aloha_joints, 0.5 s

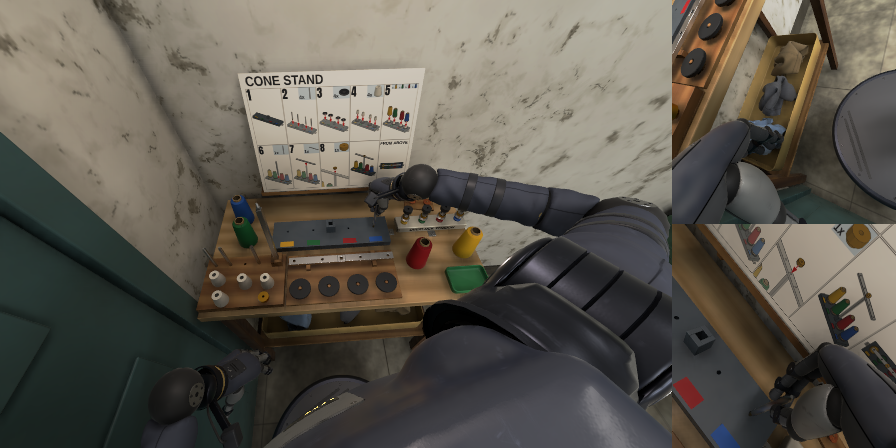R joints -7 72 -11 119 36 -56 50, 457 -401 108, 2 -2 -100, 99 -15 2, 0, tips 15 38 124, 24 54 125, 6 52 125, -10 42 60, -21 41 54. L joints -15 14 -25 123 20 -88 -38, 267 97 -22, -13 25 -96, -34 90 28, 96, tips 15 12 123, 21 -106 124, 4 -106 125, -13 -107 122, -28 -104 102. Torso joints 736. Base. Head -33 52. Camera 113 -40 661, 52 -33 -79, -54 -84 0
[-0.265, 0.242, -0.439, 2.152, 0.351, -1.541, -0.659, 1.00, 0.015, 0.012, 0.123, 0.021, -0.106, 0.124, 0.004, -0.106, 0.125, -0.013, -0.107, 0.122, -0.028, -0.104, 0.102, -0.130, 1.254, -0.196, 2.068, 0.625, -0.970, 0.873, 0.00, 0.015, 0.038, 0.124, 0.024, 0.054, 0.125, 0.006, 0.052, 0.125, -0.010, 0.042, 0.060, -0.021, 0.041, 0.054, 0.736, 0.000, 0.000, 0.000, -0.569, 0.909]

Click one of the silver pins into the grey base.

[-0.264, 0.242, -0.440, 2.152, 0.351, -1.541, -0.659, 1.00, 0.015, 0.012, 0.123, 0.021, -0.106, 0.124, 0.004, -0.106, 0.125, -0.013, -0.107, 0.122, -0.028, -0.104, 0.102, -0.131, 1.270, -0.185, 2.080, 0.643, -0.980, 0.877, 0.00, 0.014, 0.042, 0.123, 0.023, 0.052, 0.125, 0.006, 0.049, 0.124, -0.010, 0.042, 0.059, -0.021, 0.041, 0.054, 0.736, 0.000, 0.000, 0.000, -0.566, 0.910]
